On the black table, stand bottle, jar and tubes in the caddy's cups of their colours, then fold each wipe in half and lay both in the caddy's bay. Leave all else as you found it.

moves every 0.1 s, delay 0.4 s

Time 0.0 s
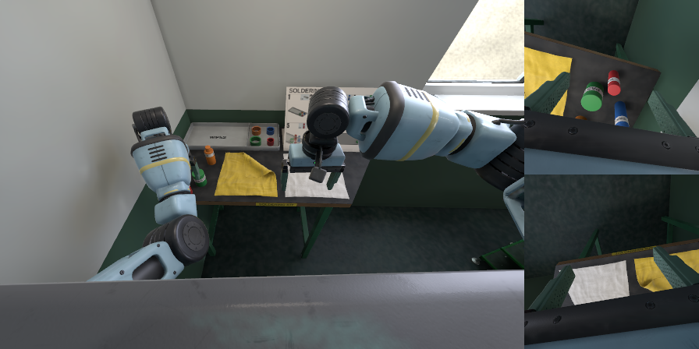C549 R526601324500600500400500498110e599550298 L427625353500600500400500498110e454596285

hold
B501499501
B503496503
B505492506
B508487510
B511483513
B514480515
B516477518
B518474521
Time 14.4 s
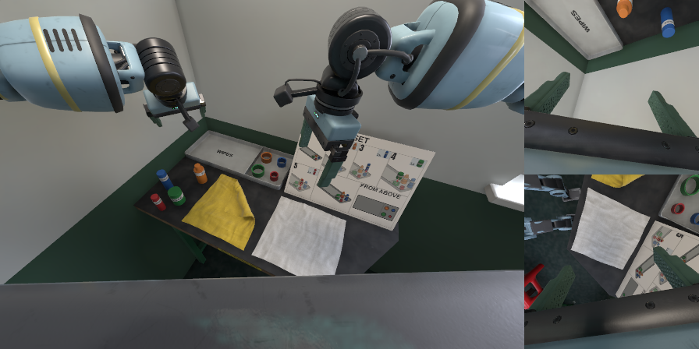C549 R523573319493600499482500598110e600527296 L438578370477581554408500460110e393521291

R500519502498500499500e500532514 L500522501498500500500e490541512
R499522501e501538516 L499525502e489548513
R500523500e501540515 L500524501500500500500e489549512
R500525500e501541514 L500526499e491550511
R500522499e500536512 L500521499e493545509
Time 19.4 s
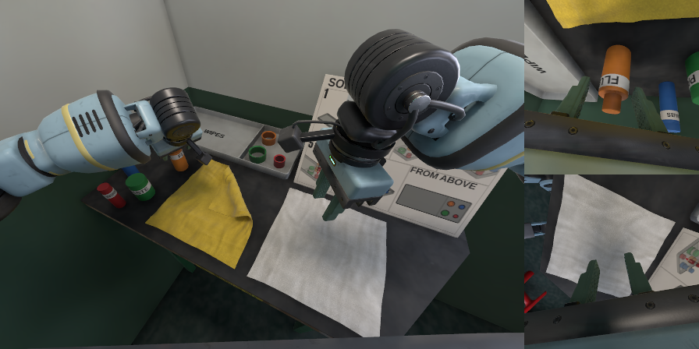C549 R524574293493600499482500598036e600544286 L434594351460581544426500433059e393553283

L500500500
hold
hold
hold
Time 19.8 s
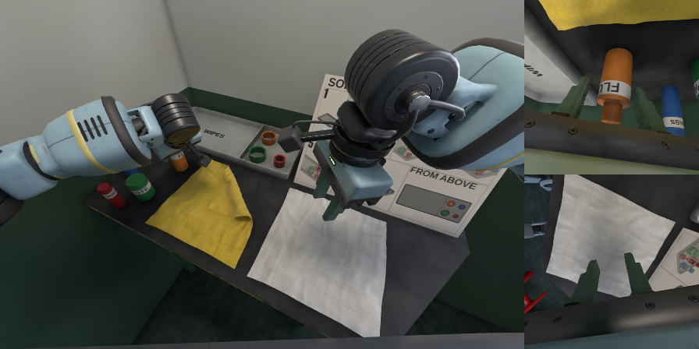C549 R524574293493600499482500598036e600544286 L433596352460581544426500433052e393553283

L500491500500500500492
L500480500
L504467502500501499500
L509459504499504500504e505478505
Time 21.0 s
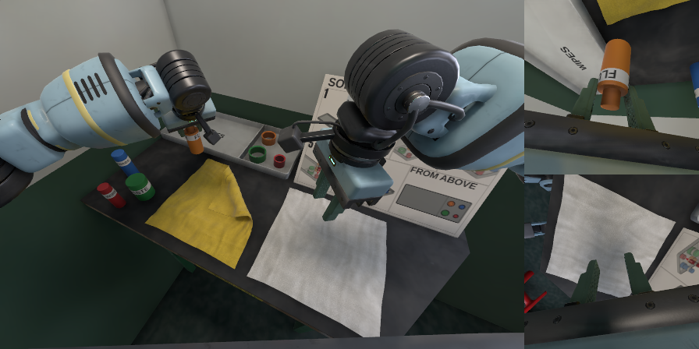C549 R524574293493600499482500598036e600544286 L452580359473581552411500455035e403545288

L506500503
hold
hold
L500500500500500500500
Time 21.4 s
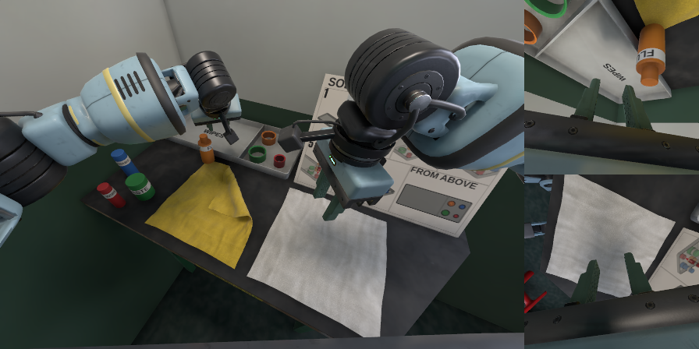C549 R524574293493600499482500598036e600544286 L467581366485581557403499476033e412545291

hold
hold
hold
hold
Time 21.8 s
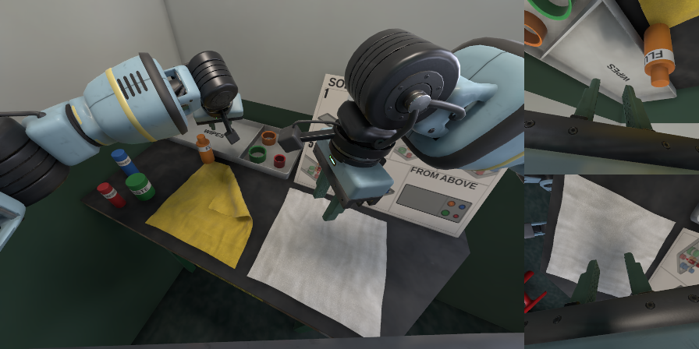C549 R524574293493600499482500598036e600544286 L467581366485581557403499476033e412545291

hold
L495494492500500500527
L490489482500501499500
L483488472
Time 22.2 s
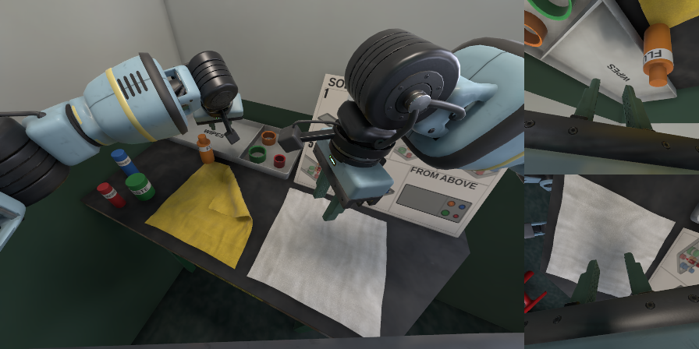C549 R524574293493600499482500598036e600544286 L467581366485581557403499476033e412545291

L479492466500501500500
L482496470
L487500478e481499491
L493501489e490498495
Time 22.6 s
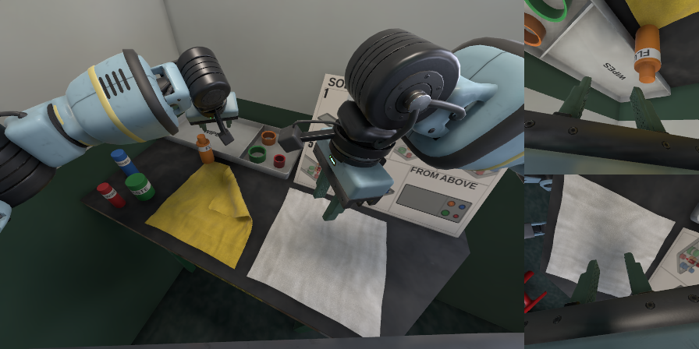C549 R524574293493600499482500598036e600544286 L462577359487581557403500477060e404544289

L498501497
hold
hold
L499507504
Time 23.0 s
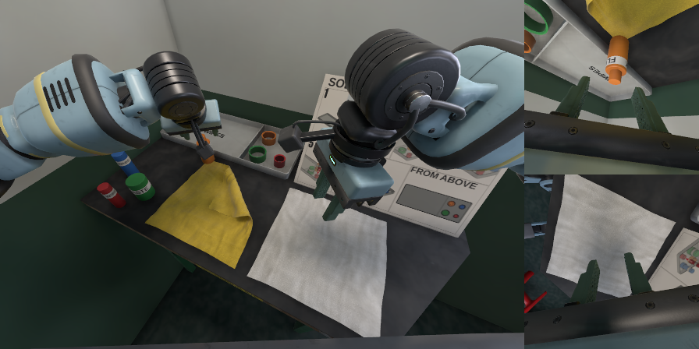C549 R524574293493600499482500598036e600544286 L457576349487581557403500478060e395544285

L498515508
L497522512
L497526514
L497528514
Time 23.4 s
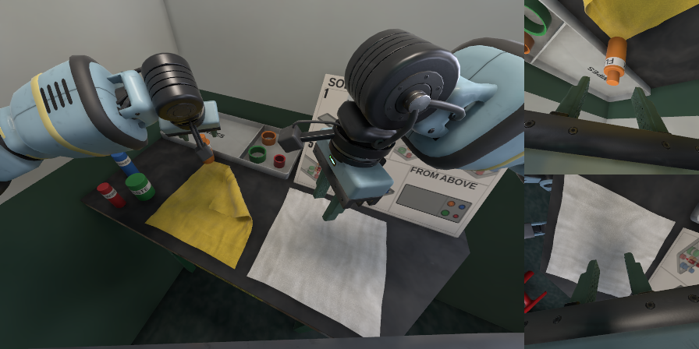C549 R524574293493600499482500598036e600544286 L456578349487581557403500477060e396545285

L498527513e504510501
L498522511
L498517509
L498509505
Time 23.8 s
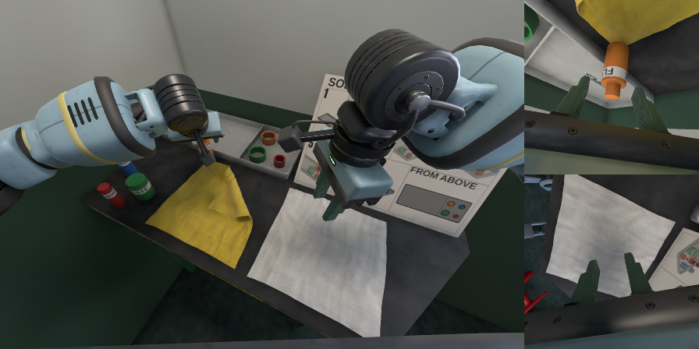C549 R524574293493600499482500598036e600544286 L455589355487581557403500477060e397551285

hold
hold
L500500500500500500471
L500500500
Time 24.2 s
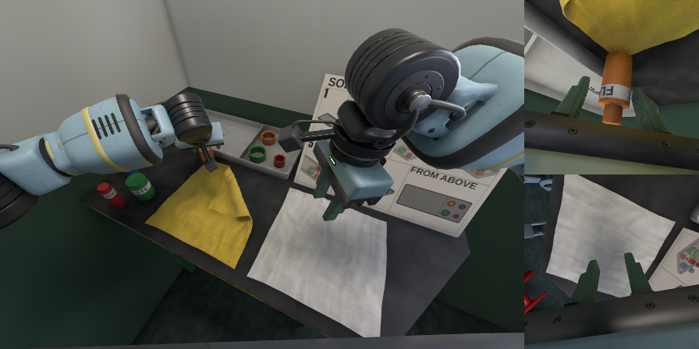C549 R524574293493600499482500598036e600544286 L454596359487581557403500477060e398553285

hold
hold
L500498500
L500489500
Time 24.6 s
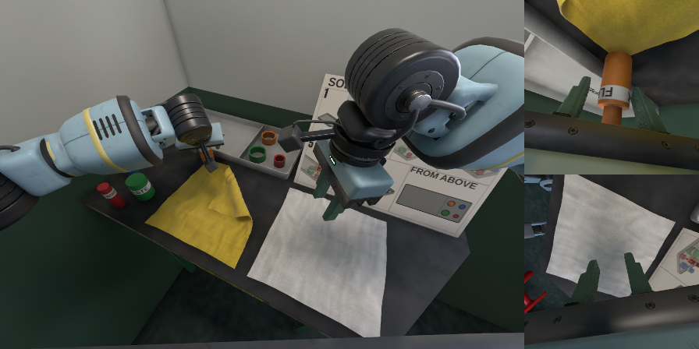C549 R524574293493600499482500598036e600544286 L454596359487581557403500477043e398553285

L501478500
L505466502500501500490
L512461505500504500500e508478506
L527472512500509500500
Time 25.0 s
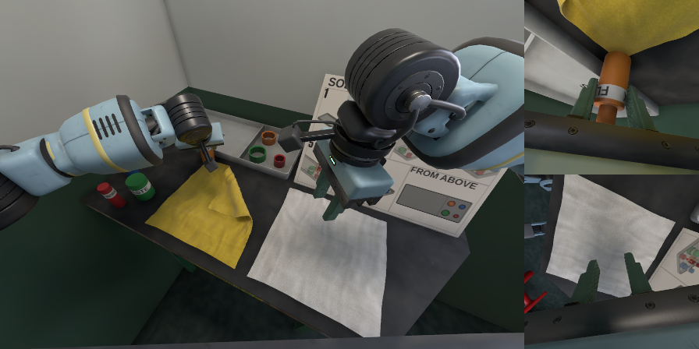C549 R524574293493600499482500598036e600544286 L454594359487581557403500477038e398553285

L542489518500513500500
L550502521500515500500
L552505522501516499500
L550506521501516499500e538500509
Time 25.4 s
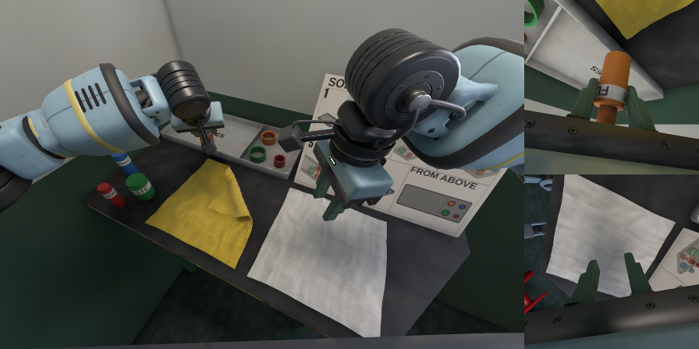C549 R524574293494600499482500598036e600544286 L460580362491581558401500484038e402545288

L550506520501517500500
L549505520501516500500
L545507518500514499500
L534507514500511499500
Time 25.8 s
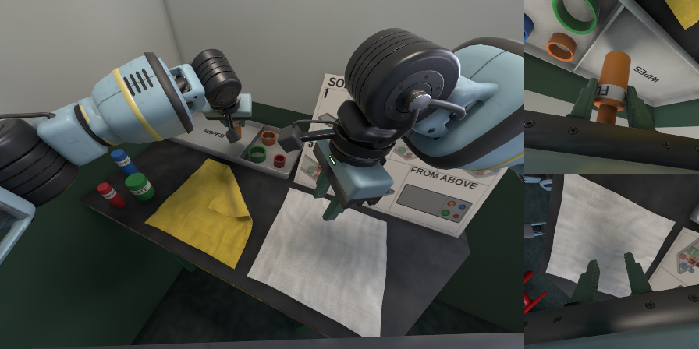C549 R524574293494600499482500598036e600544286 L482582371504581558400500507038e419546293

L521507509501507500500
L510504504
L503501501500501500500
hold
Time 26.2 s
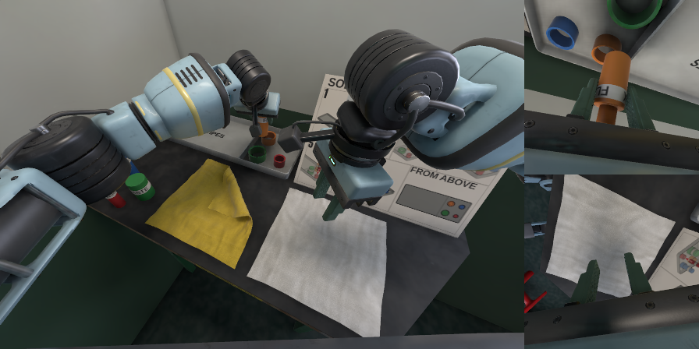C549 R524574293493600499482500598036e600544286 L501584378517581556404501528038e437547294

hold
L500505503
L500511506
L500515505
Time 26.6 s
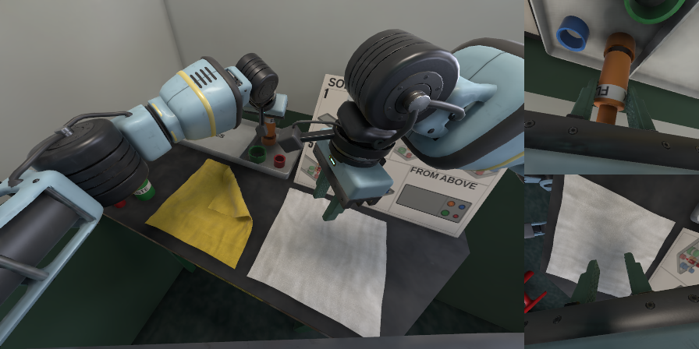C549 R524574293493600499482500598036e600544286 L503585379518581556405500531038e440547294

L500516502
L500516500
L500515499
L500508499
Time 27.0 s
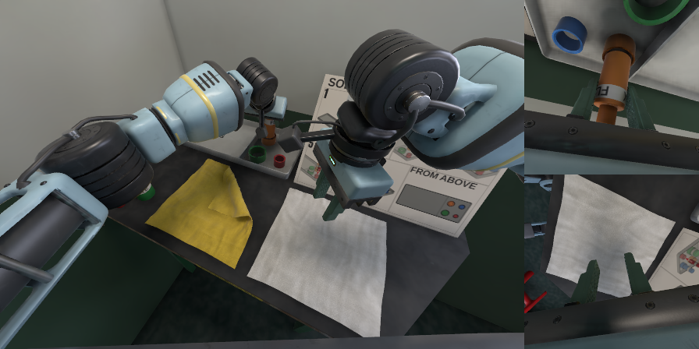C549 R524574293493600499482500598036e600544286 L503589381518581556405500531038e442549293

hold
hold
L500501500500500500517
hold
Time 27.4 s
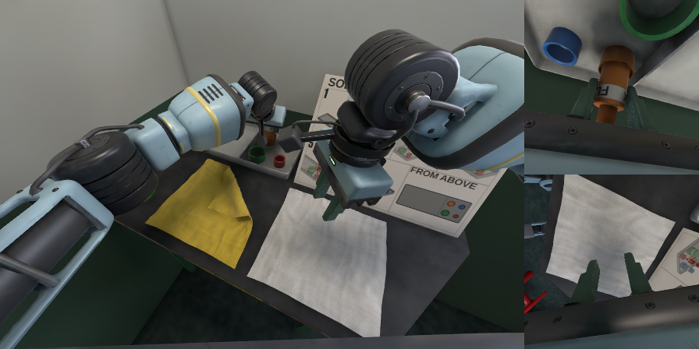C549 R524574293493600499482500598036e600544286 L503595381518581556405500531038e442552293

hold
hold
L500497500
L500488500e498490501
L500476500
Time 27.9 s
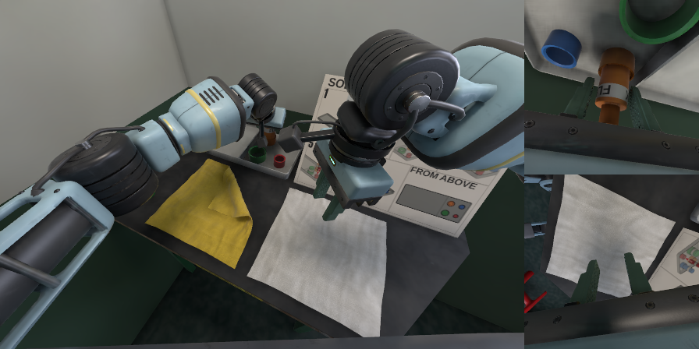C549 R524574293493600499482500598036e600544286 L503595381518581556405500531055e442552293

L500462500
L498454498499499500511
L489460493499494500500
L479473486500487500500
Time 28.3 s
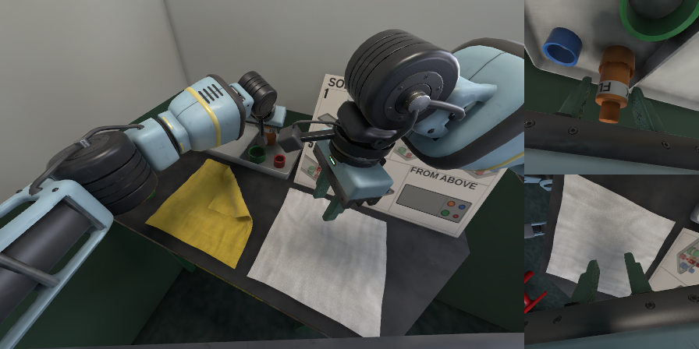C549 R524574293493600499482500598036e600544286 L503592381518581556405500531055e442549293

L471488482500483500500
L469498480499482500500e470496499
L468503479499481500500
L468503479499481500500
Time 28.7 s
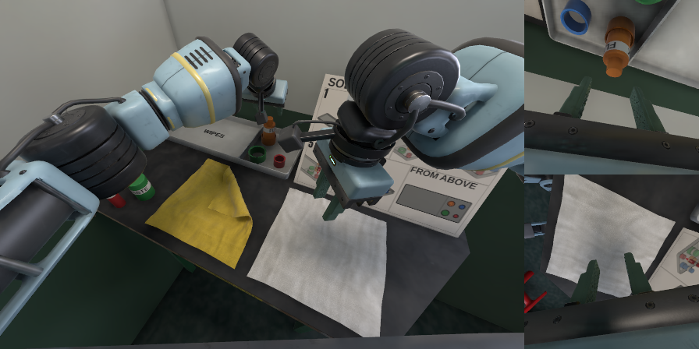C549 R524574293493600499482500598036e600544286 L500575379515581556403500524055e436541294

L469503479499481500500
L468503478499481500500
L468502478499481500500
L469502478499481500500e482499496
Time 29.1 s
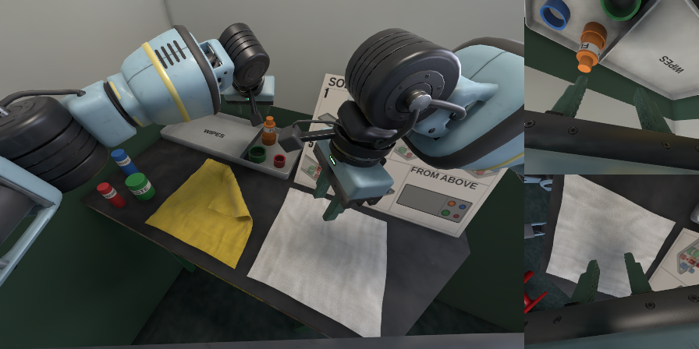C549 R524574293493600499482500598036e600544286 L487573370499581558400501497066e424540294

L469503478499481500500e483499496
L469503477499481500500e484501496
L469503477499481500500e483503495
L469502478499481500500e484497495
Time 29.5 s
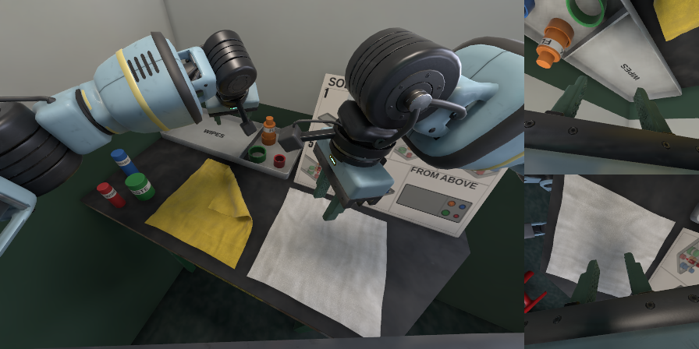C549 R524574293493600499482500598036e600544286 L473574360483582555405501469066e416541292

L470503477499481500500e483487494
L469502477499481500500e480482492
L469501477499481500500e482482492
L470502476499481500500e483480491
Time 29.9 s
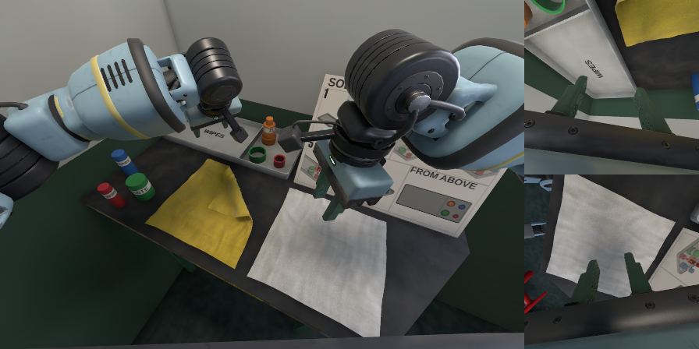C549 R524574293493600499482500598036e600544286 L460575351469582548417501444066e408541290

L470501476499481500500e483479490
Re500499500 L470501477499481499500e483481489
L471503477499481499500e485483489
L473504478499481500500e487482489
